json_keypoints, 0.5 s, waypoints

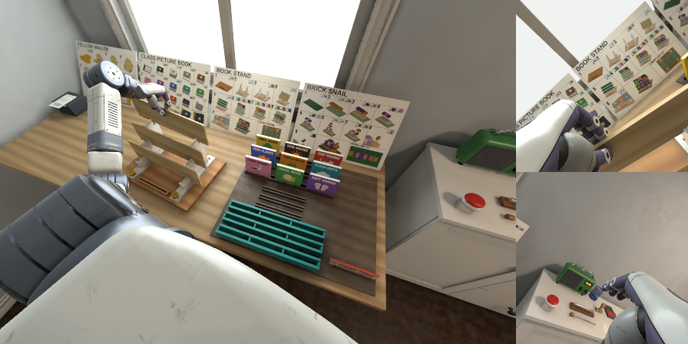R 502 -405 377, 53 0 -85, 85 0 53, 96, tips 15 -12 123, 21 106 124, 4 106 125, -13 107 122, -28 104 102. L 428 706 273, 10 1 -99, -98 -14 -10, 0, tips 14 -39 124, 23 -54 126, 5 -55 125, -11 -43 56, -22 -42 51. Base. Head 37 52. Camera 110 45 750, 49 36 -79, 60 -80 0
{"right": {"points": [438.1, -404.6, 479.2, 452.5, -405.0, 346.7, 550.8, -404.7, 408.2], "thumb": [15.0, -12.1, 123.0], "index": [21.1, 105.7, 124.2], "middle": [4.0, 106.4, 125.3], "ring": [-12.5, 106.8, 121.6], "little": [-28.1, 104.4, 102.2]}, "left": {"points": [415.6, 705.0, 391.9, 418.2, 704.6, 271.4, 438.2, 707.5, 273.6], "thumb": [14.3, -39.0, 124.3], "index": [22.8, -54.2, 126.0], "middle": [5.0, -54.6, 125.0], "ring": [-10.5, -43.3, 55.6], "little": [-22.1, -42.0, 50.9]}, "base": [0.0, 0.0, 0.000], "head": [0.638, 0.914]}

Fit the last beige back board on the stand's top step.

{"right": {"points": [437.9, -404.4, 479.0, 452.2, -405.1, 346.5, 550.6, -404.6, 407.9], "thumb": [14.9, -12.0, 123.1], "index": [21.1, 105.6, 124.2], "middle": [3.9, 106.3, 125.3], "ring": [-12.6, 106.7, 121.6]}, "left": {"points": [418.5, 706.0, 381.4, 422.8, 704.3, 261.1, 442.4, 707.4, 263.4], "thumb": [16.7, -62.0, 114.4], "index": [20.5, -41.1, 120.7], "middle": [5.3, -45.2, 120.3], "ring": [-10.7, -43.6, 55.3], "little": [-21.7, -41.9, 50.9]}, "base": [0.0, 0.2, 0.000]}
